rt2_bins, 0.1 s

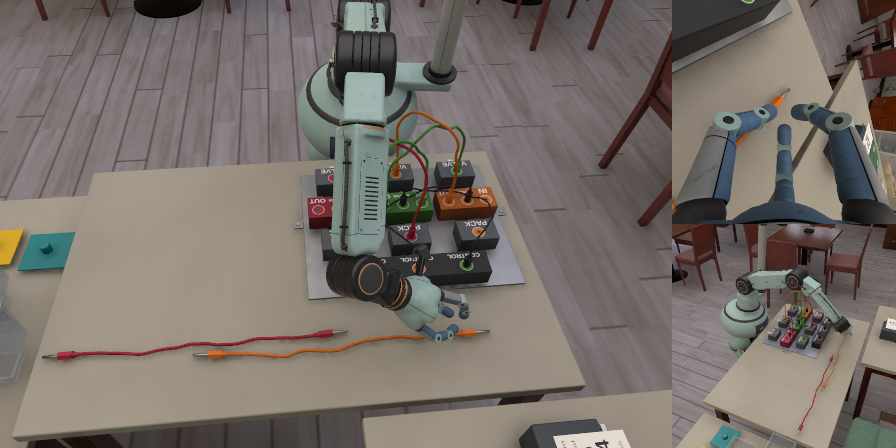R 592 178 66, -10 75 -65, 83 43 36, 20, tips 0 -18 147, 15 9 147, -15 9 147. Base. Camera 1067 -35 884, -65 -1 -76, -3 100 1

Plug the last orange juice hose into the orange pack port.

0 128 128 124 128 128 128 220 128 128 128 128 128 128 128 128 128 128 128 128
